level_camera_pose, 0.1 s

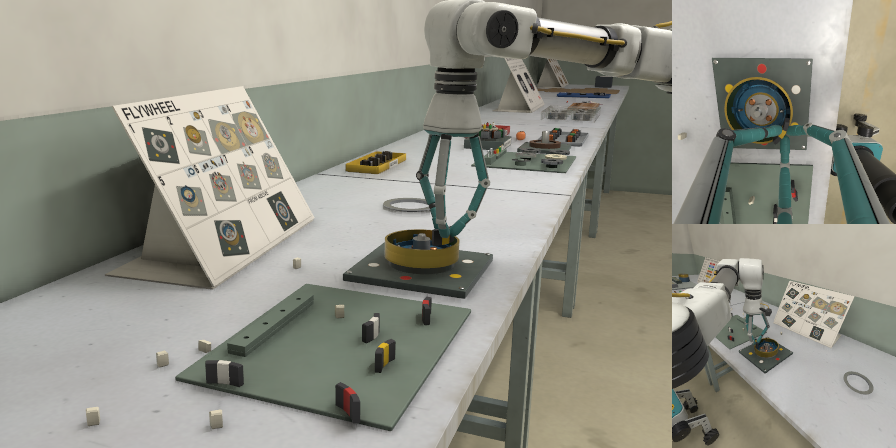R 165 281 1004, -2 100 1, 60 2 -80, 7, tips 0 -9 199, 8 6 199, -8 6 199. Base. Camera 356, 0 26 96, 100 0 0
R541570501498600501560502420007t500500500i500500500m500500500 B500500500

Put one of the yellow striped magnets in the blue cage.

R541570501498600501560502420000t500508497i497495498m502496499
